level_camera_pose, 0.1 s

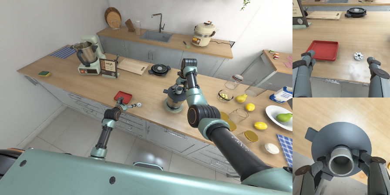R 248 566 502, 0 100 0, 98 0 20, 49, tips 0 -34 145, 12 32 147, -12 32 147. L -156 656 460, 20 57 80, 95 7 -29, 126, tips 0 75 145, 12 -74 147, -12 -74 147. Base. Head 8 52. Camera 763, 0 79 61, 100 0 0
R562642375500600500598500520049t500500500i500500500m500500500 L461664365520557580595507471126t500500500i500500500m500500500 B500500500 E500500

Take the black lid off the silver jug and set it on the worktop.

R562642376500600500598500520033t500541482i500468489m500469489
